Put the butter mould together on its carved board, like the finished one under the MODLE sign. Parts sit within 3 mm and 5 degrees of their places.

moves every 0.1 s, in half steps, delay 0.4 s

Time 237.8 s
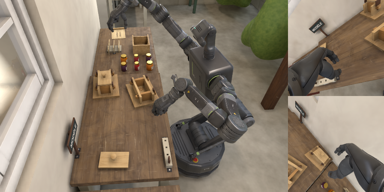C544 R459655563500600500408500461069t515505625i524589626m506589625r490540566l479539559e526656614 L519727451498600500598502522025t515473625i523433625m507433625r490460566l478460559e595694397

L517520391498508499500
L517520391498510499500
L516520392498510499500
L514516402498508499500
L510512427
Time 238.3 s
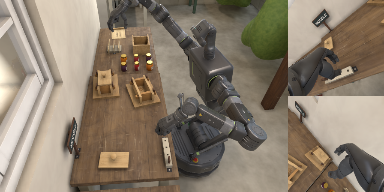C544 R459655563500600500408500461069t515505625i524589626m506589625r490540566l479539559e526655614 L523733422499600501599501514025t515473625i523433625m507433625r490460566l479461559e618706396

L506506456500502500500
L505504480500502500500
L503502495
hold
hold
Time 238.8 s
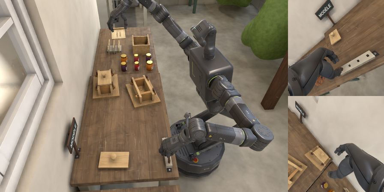C544 R459655562500600500408500461069t515505625i524589626m506589625r490540566l479539559e526655614 L527737396500600500600500507025t515473625i523433625m507433625r490460566l479461559e627708397

hold
hold
L498498504
hold
L499500502
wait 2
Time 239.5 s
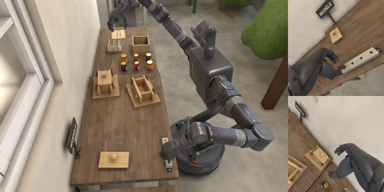C544 R459655563500600500408500461069t515505625i524589626m506589625r490540566l479539559e526655614 L527738393500600500600500506025t515473625i523433625m507433625r490460566l479461559e627708398

L500506500t500494500i500504500m500506500
L500516500498500499500
L500526500i500504500
L500530500t500495500i500505500m500506500
L501528503t500495500m500506500
L501520503t500495500i500505500m500506500
L502510501t500495500i500505500m500506500
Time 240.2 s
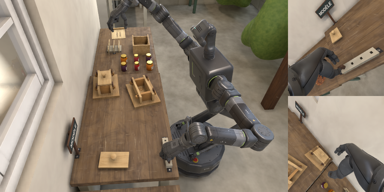C544 R459655563500600500408500461069t515505625i524589626m506589625r490540566l479539559e526655614 L527739393500600500600500506021t515471625i523435625m507436626r490460566l479461559e627708398

Lt500499500i500505500m499501500
hold
Lt500492498i500502499m499504498r500500499
Lt501486495i499503498m500507496r500500497l500500498
Lt502482494i499505498m500509496l501500497
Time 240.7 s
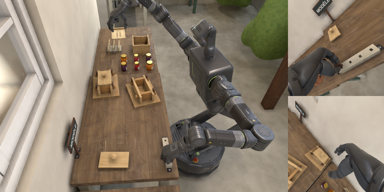C544 R459655563500600500408500461069t515505625i524589626m506589625r490540566l479539559e526655614 L527745393500600499600500506006t515464625i523442626m507445626r490460566l479461559e628709398

Li499506498r500500497
L499496502t501485495r500500497l501499497
L499482502r500500497
L498462504r500500497l500500498
L496448513r500499497l500500498
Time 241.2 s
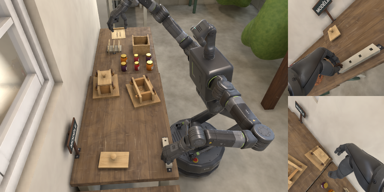C544 R459655563500600500408500461069t515505625i524589626m506589625r490540566l479539559e526655614 L527746393500600500600500506004t515463625i524443625m507445626r490460564l479461558e628709398

L491442529
L479448557500498500500r500499497l500499498
L469460583500494500500
L463472600500494500500
L463480604500494500500r500499499l500499499e444474493
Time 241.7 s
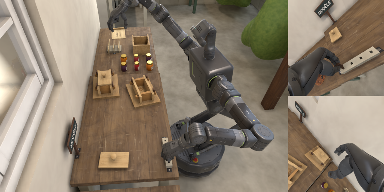C544 R459655562500600500408500461069t515505625i524589626m506589625r490540566l479539559e526655614 L527741393500600500600500506003t515463625i524443625m507445626r490460560l479460555e626708397

Re503494504 L461484603500494500500e437466497
L462486602500494500500e428466498
L462488602500494500500r500499499l500499499e420470506
L462486602502494501500e417464511
L464484603502494501500e409458518
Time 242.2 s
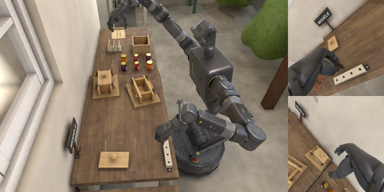C544 R459655563500600500408500461069t515505625i524589626m506589625r490540566l479539559e526655615 L520730412500600500600500510003t515463625i524443625m507445626r490459557l478459552e615704396

L464486603500494500500e407460522
L463486604500494500500e399458534
L462486602502492501500e402458542
L462486602502492501500e406458548
L464488603500494500500
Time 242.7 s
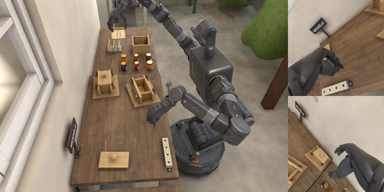C544 R459655563500600500408500461069t515505625i524589626m506589625r490540566l479539559e526655614 L509726441500600500599500516003t515463625i524443625m507445626r490458556l478458551e594695397

L464486603500494500500
L464486603500494500500
L464486603500494500500e420468579
L464488603502494501500e428468585
L464496598502494501500e434478586
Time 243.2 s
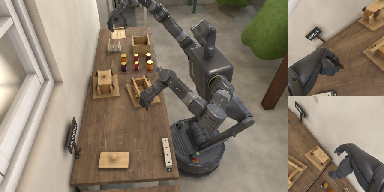C544 R458655563500600500408500461069t515505625i524589626m506589625r490540566l479539559e526655614 L499722468500600500598500522003t515463625i524443625m507445626r490458556l478458551e569684409

L467506593499494502500e440490584
L476518568e456498563
L488528539e475506534
L498522514502500501500
L501514503
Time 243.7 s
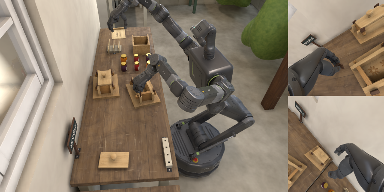C544 R458655563500600500408500461069t515505625i524589626m506589625r490540566l479539559e526655614 L489719495501600500596499528003t515463625i524443625m507445626r490458556l478458551e548676430

Li498507497r500499500
L501502498
hold
hold
hold
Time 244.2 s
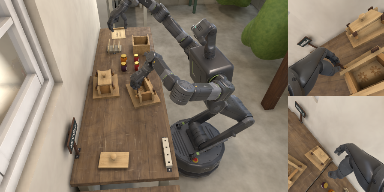C544 R459655563500600500408500461069t515505625i524589626m506589625r490540566l479539559e526655615 L485724505500600500596500529003t515463625i524443625m507445626r490458556l478458551e541677440

hold
L505498498
hold
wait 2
L502500501497504501500
L502502501495508502500
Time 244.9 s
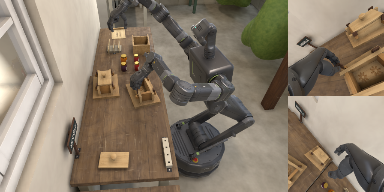C544 R458655563500600500408500461069t515505625i524589626m506589625r490540566l479539559e526655615 L485725505500600500596500529003t515463625i523444625m507445626r490457556l478458551e541677439

L504502502493510501500
L504502502493510501500
L504508502
L504514500
L504520500
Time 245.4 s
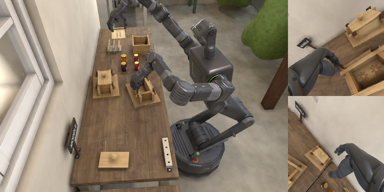C544 R458655563500600500408500461069t515505625i524589626m506589625r490540566l479539559e526655615 L486725505499600497597501526003t515463625i523444625m507445626r490457556l478458551e541677439

L503522499
L503528499
L503532499
L503534499
L503532499
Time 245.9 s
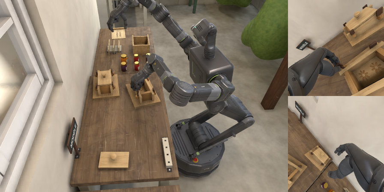C544 R458655563500600500408500461069t515505625i524589626m506589625r490540566l479539559e526655615 L486728505499600495597502522003t515463625i523444625m507445626r490457556l478458551e541678439

L503522499e499504497
hold
hold
hold
hold
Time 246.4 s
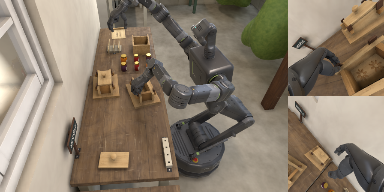C544 R458655563500600500408500461069t515505625i524589626m506589625r490540566l479539559e526655615 L486736505499600495597502522003t515463625i523444625m507445626r490457556l478458551e540682439

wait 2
Lt501490497i500504499m499506497
L502500501t500498499i500501499m500501499
L502498501t500501500i500499500m500499500
L503494499t500502500i499499500m500499500
L503476499t500502500i500498500m500498500
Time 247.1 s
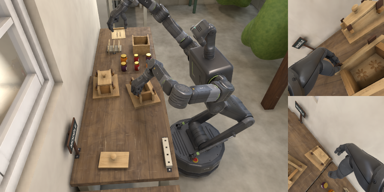C544 R458655563500600500408500461069t515505625i524589626m506589625r490540566l479539559e526655614 L486736505499600495597502522003t515463625i523444625m507445626r490457556l478458551e540682439

L500458491t500502500i500497500m500497500
L489462457502494501500t500506500i500493500m500492500r500501502l500501501
L480480417502486501500t500511499i500488500m500488499r500500504l501502505
L473498394503482499500t500515499i500484500m500484499r500501504l500501503e535508446
L472508391500482500500i500488500r500502506l501502505
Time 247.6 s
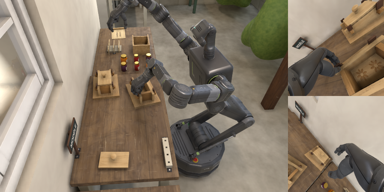C544 R458655563500600500408500461069t515505625i524589626m506589625r490540566l479539559e526655614 L486734505499600495597502522008t515465625i523442625m507443626r490457556l478458551e540681439

L472512391500480500500t500507500i500494500m499493500r500502505l500500503
L473514394502480501500r500501504
L472512391502482501500l500500502e530518461
L472510391502482501500r500500502e531516464
L472510391500482500500e528514469
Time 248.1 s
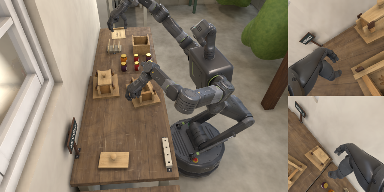C544 R458655563500600500408500461069t515505625i524589626m506589625r490540566l479539559e526655614 L481730488500600496595501532034t515477624i523428625m507429625r490458560l478459554e547681428

L472512391500480500500l500500501e520516476
L472512391499480502500e518514480
L472512391501482503500
L472510391502482501500l501501501
L473512394502482501500
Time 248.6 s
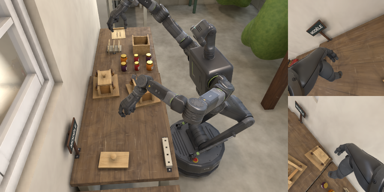C544 R458655563500600500408500461069t515505625i524589626m506589625r490540566l479539559e526655614 L473733457500600498587501549043t515482624i523424625m506425625r490460566l478460558e555686418

L471510393500480500500
L474510392499480502500e492512503
L472510396499482502500e487510509
L475510399501482503500e478510514
L480510422502486501500
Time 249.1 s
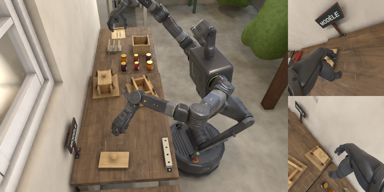C544 R459655563500600500408500461069t515505625i524589626m506589625r490540566l479539559e526655614 L465736432501600499579500561043t515482624i523424625m506425625r490460566l479461559e557691414

L487504445499490502500
L491502472
L497500488
hold
L502498501500498500500
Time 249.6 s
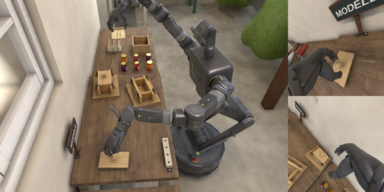C544 R458655563500600500408500461069t515505625i524589626m506589625r490540566l479539559e526655615 L457739402500600501567499574043t515482624i523424625m506425625r490460566l479461560e553694417

hold
L501498503500500500500
hold
L502504501t500495500i500504500m500505500
L502512501
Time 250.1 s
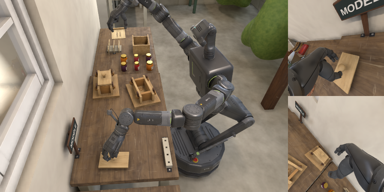C544 R458655563500600500408500461069t515505625i524589626m506589625r490540566l479539559e526655615 L456740398500600500565500576043t515482624i523424625m506425625r490460566l479461560e552695418

L504522502i500504500m500505500
L504530502t500496500i500504500m500505500
L502530501i500504500m500505500
L502524501t500497500i500504500m500505500
L502514501t500499500i500504500m500505500
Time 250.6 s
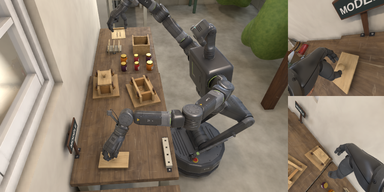C544 R458655563500600500408500461069t515505625i524589626m506589625r490540566l479539559e526655615 L456741399500600500565500576036t515479624i523427625m506428625r490460566l479461560e552696418

Lt500501500i500504500m500505500
Li500504500m501500500
L502502501i500504500
Li500504500
Lt500494499i500501500m500504499
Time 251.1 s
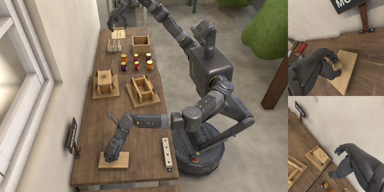C544 R458655563500600500408500461069t515505625i524589626m506589625r490540566l479539559e526655615 L456747399500600500565500576027t515476624i523433625m506435626r490460566l479461560e552698417

Lt501485497i499505498m499508497r500500498l500500498
Lt502481496i499506498m499509497r500500497
Lt502483496l501500497
Lt502483496i499507498m500509497r500500497l501499497
L503488504r500500497
L505468509499502502500t501484496i499508498l500500498
L509450531499510502500t501483495r500500497l500500498
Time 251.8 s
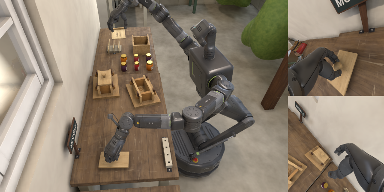C544 R458655563500600500408500461069t515505625i524589626m506589625r490540566l479539559e526655615 L456748399500600500565500576025t515476624i523436625m506436625r490460564l479461558e552699417

L520444565500518500500t501480495i499509497m499510496l500500498e527466486
L528452593500526500500t501478493i499510496m499511495r499500497l500499498e528468483
L533464607500530500500t501477493i498511496m499512495l500499498e526476483
L532474609500530500500r500499498e519484489
L531474610500530500500t502478493l500499498e514486494
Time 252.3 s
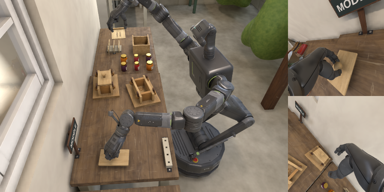C544 R458655563500600500408500461069t515505625i524589626m506589625r490540566l479539559e526655615 L457743401500600500567500574024t515475624i524436625m507436625r491460561l479461555e554696416

L533476611501532498500e507484499
L533478611503532499500r499499499l500499499e504484502
L531476610503532499500e500486504
L533478611500530500500e494488508
L532478609500530500500r500498499e489484513
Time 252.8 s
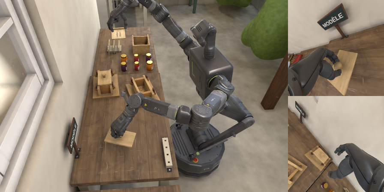C544 R459655563500600500408500461069t515505625i524589626m506589625r490540566l479539559e526655614 L465733427499600499584501555023t515475624i523436625m506437625r490459557l479459552e560690413

L533478611501532498500e482480518
L531476610501532498500e481482522
L533478611500530500500e479480525
L534478609502530501500
L534478609501532498500
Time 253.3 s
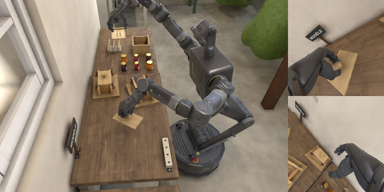C544 R458655563500600500408500461069t515505625i524589626m506589625r490540566l479539559e526655615 L473728456499600499595501530023t515475624i523436625m506437625r490458556l478458551e559686414

L532478609500530500500
L532478609500530500500
L532478609500530500500e470480543
L534478609500532500500e469478551
L534484609502532501500e470480552
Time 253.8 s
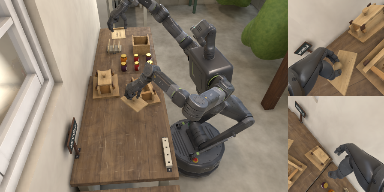C544 R458655563500600500408500461069t515505625i524589626m506589625r490540566l479539559e526655614 L481723485500600499600500502023t515475624i523436625m506437625r490457556l478458551e553682421

L533492607503530499500
L526506588501524498500
L519524558500516500500
L509528527502508501500
L505518509
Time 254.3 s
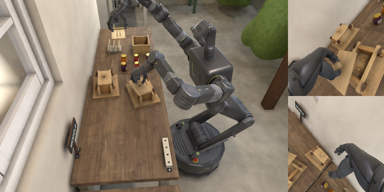C544 R458655563500600500408500461069t515505625i524589626m506589625r490540566l479539559e526655614 L490718513500600499597500474023t515475624i523436625m506437625r490457556l478458551e545677434

L502506501
L503502499
hold
hold
L500510500497502501500
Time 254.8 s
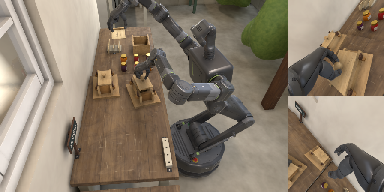C544 R458655563500600500408500461069t515505625i524589626m506589625r490540566l479539559e526655614 L494722527500600500592500462023t515475624i523436625m506437625r490457556l478458551e540678442

L497522501496504503500
L497526501
L500520500t501478493
L503516499
L503516499
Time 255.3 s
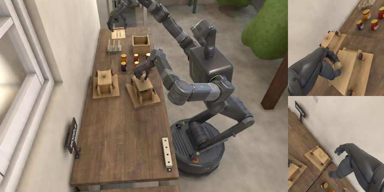C544 R458655563500600500408500461069t515505625i524589626m506589625r490540566l479539559e526655614 L493724527500600499592500461023t515475624i523436625m506437625r490457556l478458551e539679442

L503510499
hold
hold
Lt500489498i499506499m500506498
Lt501500500i500500501m500501500
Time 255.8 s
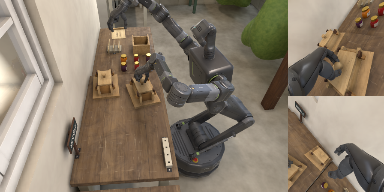C544 R458655563500600500408500461069t515505625i524589626m506589625r490540566l479539559e526655614 L493729527499600499592501460023t515475624i523436625m506437625r490457556l478458551e538682442

Lt500501500i500499500m500499500
L503502499t500501500i500498500m500498500
L503500499t500501500i500498499m500498500
L503496499t500502500i500497500m500497500
L503478499t500508500i500491500m500488500r500502504l500501503
L505456498t500509500i500489500m500487500r500501503e511474501
L512432488t500506500m500490500r500502507l501502506e521460492
L523416475t500502500i500495500r500500504l500501504
L533410465r500500504l500500503
L538416463r500500502l500500502
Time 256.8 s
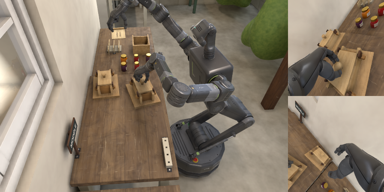C544 R458655563500600500408500461069t515505625i524589626m506589625r490540566l479539559e526655614 L493729527499600498592500460030t515478624i523433625m506433626r490457556l478458551e538681442

L533434467r500500502
L525456476
L512478488r500501501l501500501
Lr500501501
hold
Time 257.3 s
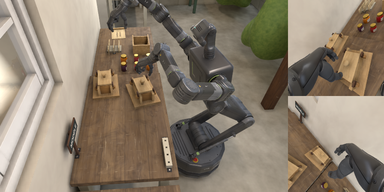C544 R458655563500600500408500461069t515505625i524589626m506589625r490540566l479539559e526655614 L499707521498600499592501460049t515485624i523422625m506421626r490458563l478460557e546672437

Lr500501501l500501501
hold
Lr500500501
hold
hold
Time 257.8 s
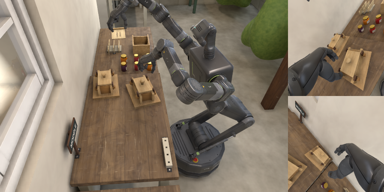C544 R458655563500600500408500461069t515505625i524589626m506589625r490540566l479539559e526655614 L501701518499600499592501460049t515485624i523422625m506421626r490459565l479460559e549670434

hold
hold
hold
hold
hold
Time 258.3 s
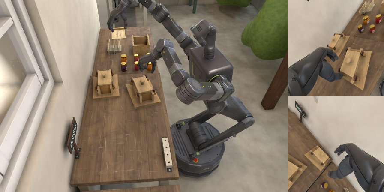C544 R458655563500600500408500461069t515505625i524589626m506589625r490540566l479539559e526655614 L501701518499600498592500460049t515485624i523422625m506421626r490460566l478461560e549670435

done
